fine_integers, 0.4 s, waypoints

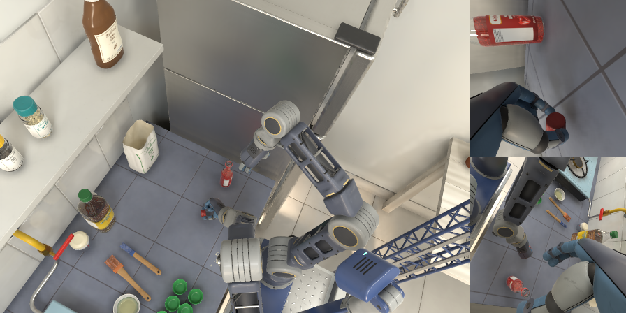R 412 -274 1119, -9 -40 -91, 45 80 -39, 64, tips 12 1 105, 20 77 106, 6 77 105, -9 34 56. L 523 -185 748, 55 36 -75, -56 83 0, 12, tips 13 -21 104, 14 -56 105, 5 -37 55, -9 -34 49. Camera 352 223 2022, 12 -47 -88, -90 -43 10
41172,-27365,111908,7419,29762,-6507,6373,1239,81,10466,2018,7708,10555,568,7719,10537,-858,3358,5566,52350,-18517,74791,-7099,23383,2645,1242,1276,-2136,10432,1352,-5601,10512,546,-3675,5472,-859,-3402,4945

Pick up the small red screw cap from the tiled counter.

41182,-27370,111905,7419,29758,-6514,6329,1245,91,10469,2027,7697,10558,596,7662,10559,-858,3362,5504,53836,-18398,76039,-8410,25616,1836,0,1361,-3416,10069,1501,-4326,10134,547,-3778,5292,-857,-3481,4813
